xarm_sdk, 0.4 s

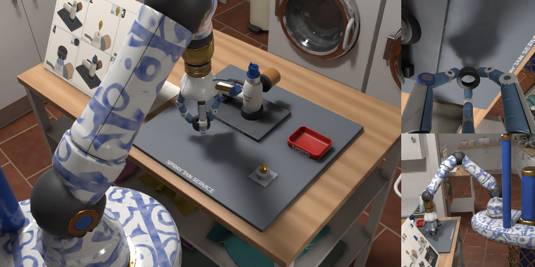R 399 308 918, 0 0 -100, -97 -23 1, 38, tips 0 -26 146, 24 13 146, -24 14 146. Base. Camera 88 -527 1699, 25 69 -68, 92 -39 -5
arm.set_servo_cartesian([399.1, 307.7, 918.4, 179.7, -0.2, -76.7])
arm.set_gripper_position(229)
arm.move_thumb(0.0, -26.5, 145.9)
arm.move_index(24.0, 13.3, 146.2)
arm.move_middle(-23.6, 13.9, 145.9)
base.move(0.0, 0.0, 0.0)

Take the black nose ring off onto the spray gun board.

arm.set_servo_cartesian([398.1, 307.5, 898.1, 179.7, -0.4, -77.6])
arm.set_gripper_position(141)
arm.move_thumb(0.0, -17.4, 142.6)
arm.move_index(10.9, 6.7, 140.9)
arm.move_middle(-11.1, 7.9, 141.3)
base.move(0.1, 0.0, 0.0)
